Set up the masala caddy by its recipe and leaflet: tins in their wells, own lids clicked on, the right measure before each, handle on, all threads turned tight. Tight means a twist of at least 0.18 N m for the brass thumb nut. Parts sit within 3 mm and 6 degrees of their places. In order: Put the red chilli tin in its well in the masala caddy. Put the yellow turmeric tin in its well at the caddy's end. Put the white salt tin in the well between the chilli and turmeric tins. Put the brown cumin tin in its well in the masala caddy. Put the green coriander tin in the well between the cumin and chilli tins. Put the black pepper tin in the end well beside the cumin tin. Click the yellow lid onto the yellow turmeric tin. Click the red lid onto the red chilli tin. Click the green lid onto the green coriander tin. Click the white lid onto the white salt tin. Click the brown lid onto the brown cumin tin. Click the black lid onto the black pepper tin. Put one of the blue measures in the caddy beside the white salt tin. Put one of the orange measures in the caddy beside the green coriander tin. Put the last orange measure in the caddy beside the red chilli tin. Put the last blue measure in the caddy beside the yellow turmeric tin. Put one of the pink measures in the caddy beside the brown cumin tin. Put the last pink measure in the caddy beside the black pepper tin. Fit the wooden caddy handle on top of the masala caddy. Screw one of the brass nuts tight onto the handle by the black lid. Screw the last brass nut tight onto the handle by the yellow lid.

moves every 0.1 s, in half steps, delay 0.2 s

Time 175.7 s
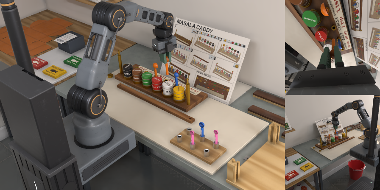C533 R505728671500600499579500561013e458644610

R498542513
R499526504
hold
hold
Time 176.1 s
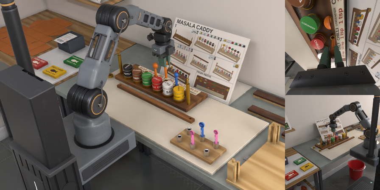C533 R504736675501600500571500570013e459648615

hold
hold
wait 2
R498508499
R497518498
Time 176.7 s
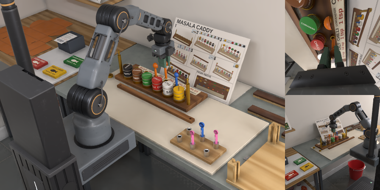C533 R504736675501600500571500570013e459648615

R497528498
R500530500
R502528501
R500524500
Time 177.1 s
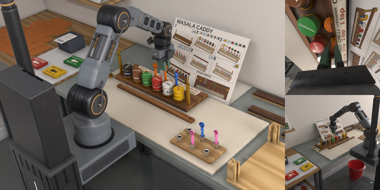C533 R504742675501600500571500570013e460649616

R498514499
hold
R500502500
hold
